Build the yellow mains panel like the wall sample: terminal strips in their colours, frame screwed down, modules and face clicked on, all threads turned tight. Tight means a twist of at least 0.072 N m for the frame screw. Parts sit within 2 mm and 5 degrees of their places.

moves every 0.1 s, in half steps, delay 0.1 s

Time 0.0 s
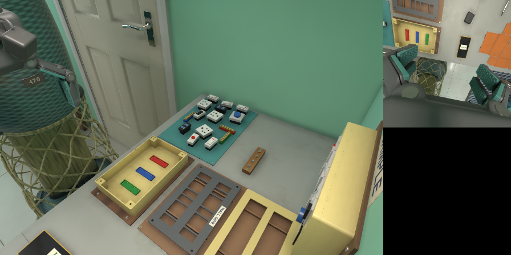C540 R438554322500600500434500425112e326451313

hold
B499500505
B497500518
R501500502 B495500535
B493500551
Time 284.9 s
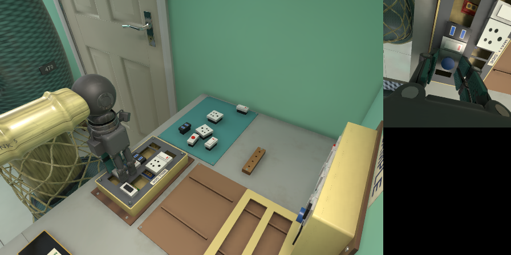C540 R448621354500600500580500440043e365561267

hold
hold
R500520500
R500512500
R500504500
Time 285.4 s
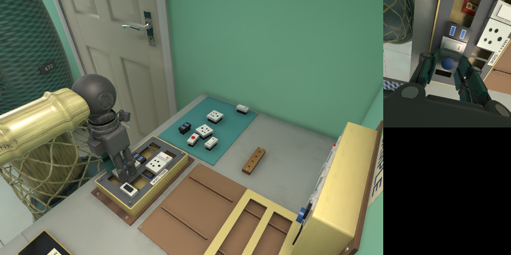C540 R448621354500600500580500440043e365562267

R500498500
R499496502
hold
hold
R499496502498500499510
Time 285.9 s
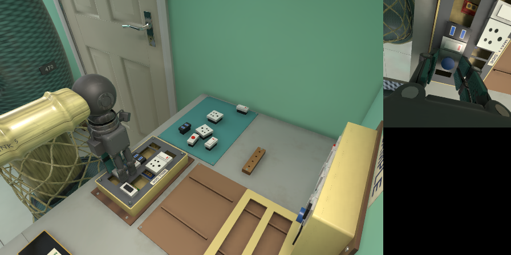C540 R448621354500600500580500440043e365561267

R500496500500500500507
hold
R500500500
R499492502
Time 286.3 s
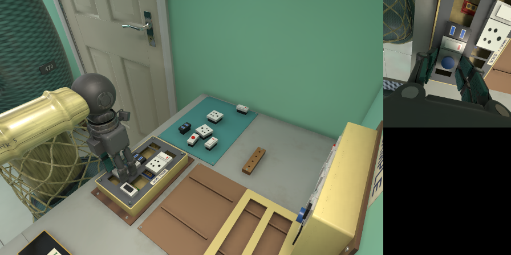C540 R448620354500600501580500440050e365561267

R499476502
R513466512e519490505
R538468530e553496518
R560482549e581498529
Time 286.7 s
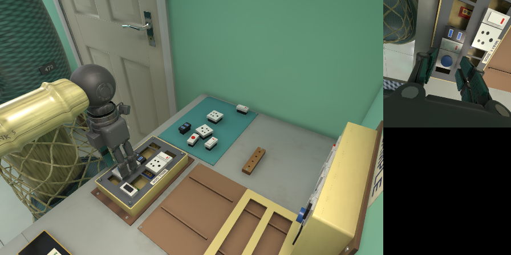C540 R449616355501600501580500440050e367559267

R577492563e599502540
R581498569e603502547
R583500569498500499500e604500554
R583500569e600502559
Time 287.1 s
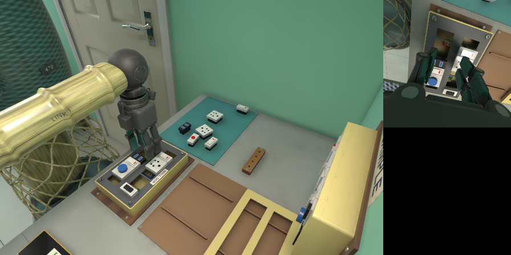C540 R467613369500600500580501440050e387559276

R583498569e594504561
R583500569e589502564
R583500569e582500565
R584500567e576500565
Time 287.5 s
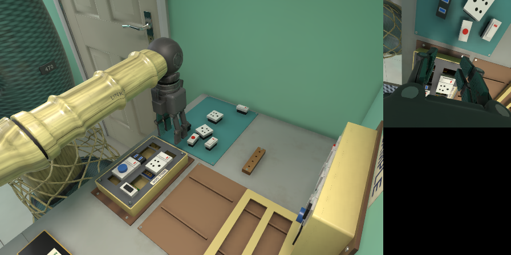C540 R485613384499600500580501440050e407560289

R584500567e573500569
R584500567e570498572
R583500569e569502578
R583498569e566498581
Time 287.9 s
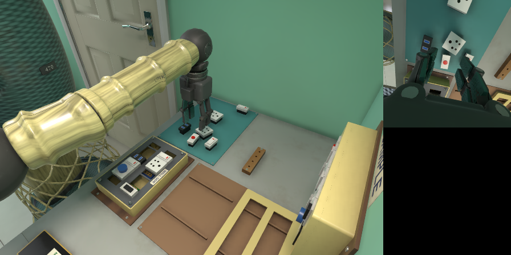C540 R503613399499600500580501440050e424560305

R583500569e563496584
R584500567e560496588
R584500567e554500588
R584502567e552496594
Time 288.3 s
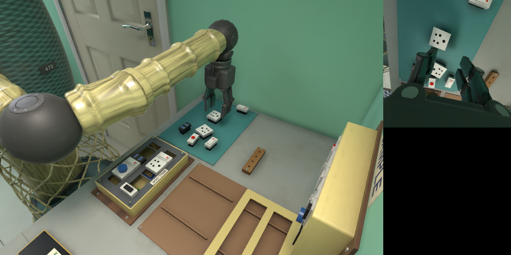C540 R521613414499600500580501440050e438559323

R586502568e547492597
R579508562e540498593
R565520552e529510580
R545530534
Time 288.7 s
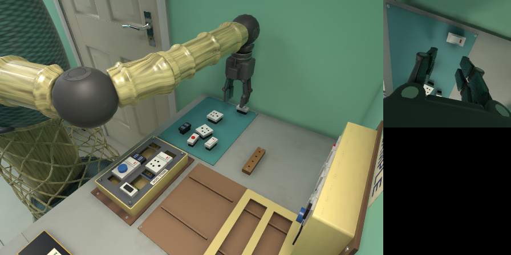C540 R538615428499600500580501440050e449558344

R521538516
R506530502
hold
R499502498
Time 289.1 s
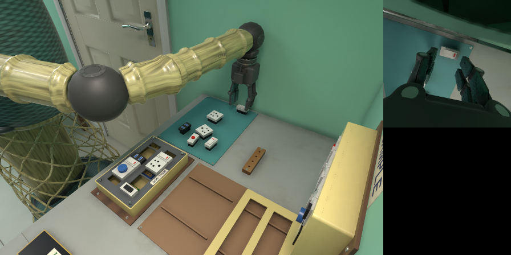C540 R542621431499600500580500440050e452561353

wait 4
R500500500
hold
hold
hold
R500510500
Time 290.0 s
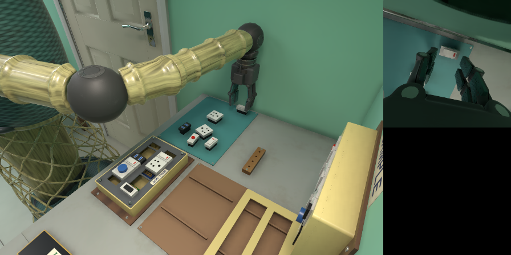C540 R542621431500600500580500440050e452561352

R502522501e501516504
R504528501e499520504
R501526502e498518501
R499516502
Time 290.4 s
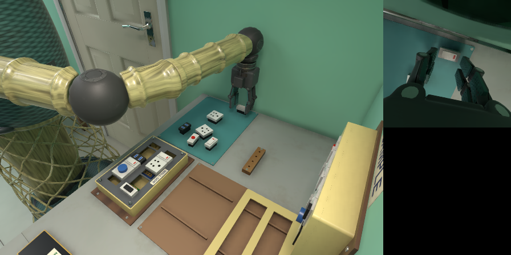C540 R543625431500600500580500440050e452564353

hold
hold
R501498498500500500460
R501498498500500500460
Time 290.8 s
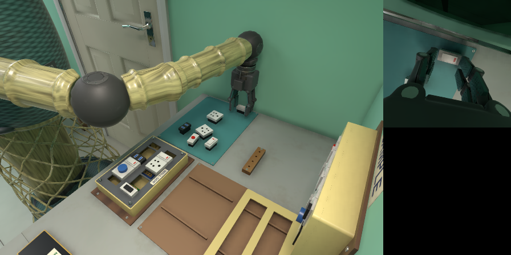C540 R543627431500600500580500440050e452565353

R500500500500500500460
R498500501500500500460
R498500501500500500490
R500500500500500500490
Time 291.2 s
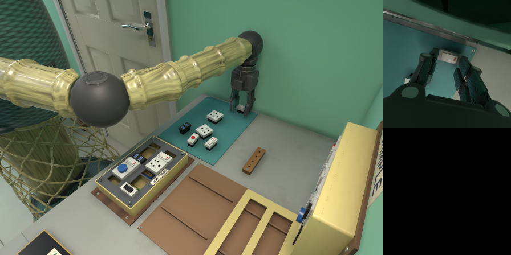C540 R543627431500600500580500440043e452565353

R500500500500500500490
R500500500
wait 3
R500484500
R500464500
R498444499e501472496
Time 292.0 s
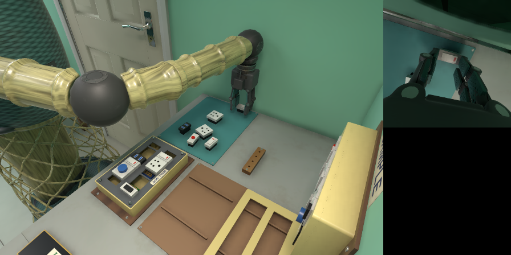C540 R543625431500600500580500440043e452564353

R495434497e497470489
R482436483e491472471
R464446464e481476446
R445466442e468484417
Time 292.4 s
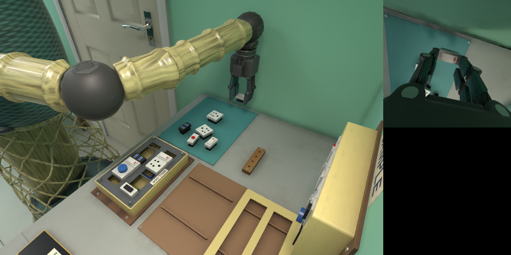C540 R541613429500600500580500440043e451558349

R430488426e457502402
R424500420e450508398
R422502420e444506399
R422502420e444504407
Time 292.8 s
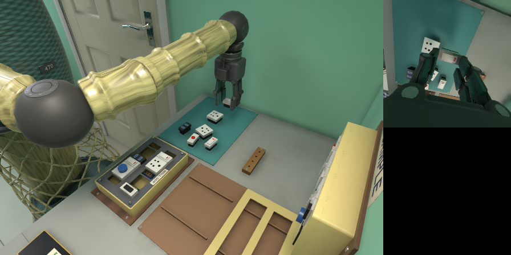C540 R525609413501600500580499440043e442556330

R422500418e437500407
R422500418e432504410
R422500420e431504416
R422500420e425502416
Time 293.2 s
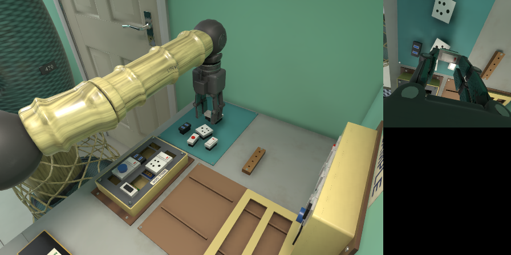C540 R508609395501600500580499440043e429557309

R422502420e423500422
R422502418e418502425
R422500418e413504428
R422502420e410500431
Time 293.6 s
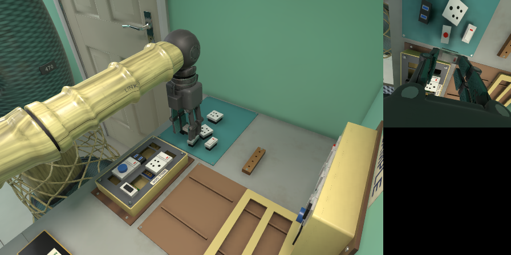C540 R491609378501600500580499440043e412557292

R422502420e406500434
R422502420e402504439
R424500420e402496446
R428510428e407498453
